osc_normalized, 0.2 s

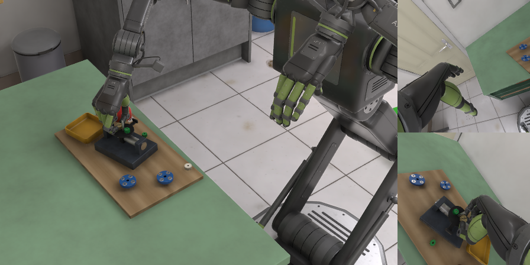R 502 -298 898, 0 0 -100, 93 37 0, 6, tips 18 31 106, 18 60 108, 6 43 69, -10 40 61, -21 40 55. L 378 189 1184, 0 0 -100, -100 0 0, 96, tips 15 12 123, 21 -106 124, 4 -106 125, -13 -107 122, -28 -104 102. Base. Camera 1082 762 1847, -48 -60 -63, -76 65 -3

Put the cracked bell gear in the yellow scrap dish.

[0.000, 0.000, 0.000, 0.000, 0.000, 0.000, 0.95, 0.000, 0.000, 0.000, 0.000, 0.000, 0.000, 0.000, 0.000, -0.007, 0.000, 0.001, -0.011, -0.003, -0.001, -0.010, 0.000, 0.000, 0.000, 0.000, 0.000, 0.000, -1.00, 0.000, 0.000, 0.000, 0.000, 0.000, 0.000, 0.000, 0.000, 0.000, 0.000, 0.000, 0.000, 0.000, 0.000, 0.000, 0.000, 0.000, 0.000]
